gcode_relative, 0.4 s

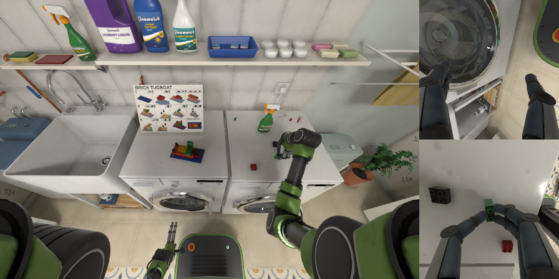R 548 -389 909, 0 0 -100, -100 -8 0, 9, tips 0 -11 144, 12 15 146, -12 15 146. L 202 220 512, 72 0 -69, -69 0 -72, 126, tips 0 75 145, 12 -74 147, -12 -74 147. Base. Head 0 52. Camera 107 -1 1595, 62 0 -78, 0 -100 0

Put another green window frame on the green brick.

T1 G91 G1 X-0.2 Y0.7 Z22.1 A0.0 B0.0 C0.0 S0.0
